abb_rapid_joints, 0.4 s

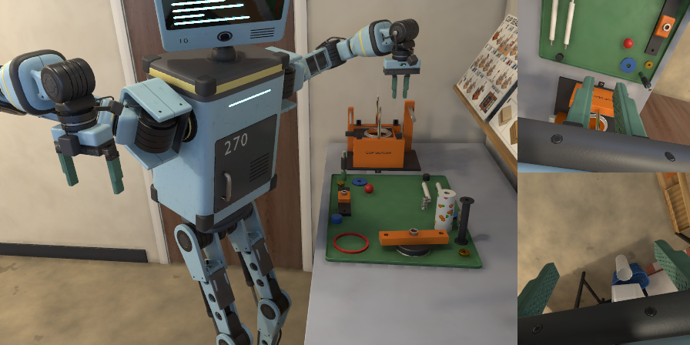R joints 71 137 -40 129 -55 98 -102, 126 -498 1234, 0 1 -100, 97 26 1, 110. L joints 90 97 -60 107 -83 109 -45, 287 556 1162, -1 0 -100, -84 -55 0, 23. Torso joints 508. Base. Camera 933 -906 1627, -60 67 -43, 76 64 -7
T_ROB_R: MoveAbsJ [70.9,137.2,-39.7,128.5,-54.6,97.7,-101.6], vmax, fine, tool0;
T_ROB_R: g_MoveTo 110.0;
T_ROB_L: MoveAbsJ [90.2,97.4,-60.2,107.5,-82.5,109.2,-45.2], vmax, fine, tool0;
T_ROB_L: g_MoveTo 23.0;
Set_torso [507.5];
Set_base [0.0,0.0,0.0];

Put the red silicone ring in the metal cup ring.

T_ROB_R: MoveAbsJ [71.0,137.3,-39.7,128.5,-54.6,97.7,-101.7], vmax, fine, tool0;
T_ROB_L: MoveAbsJ [89.3,86.6,-56.9,115.8,-80.1,110.5,-17.7], vmax, fine, tool0;
Set_base [0.1,0.0,0.0];
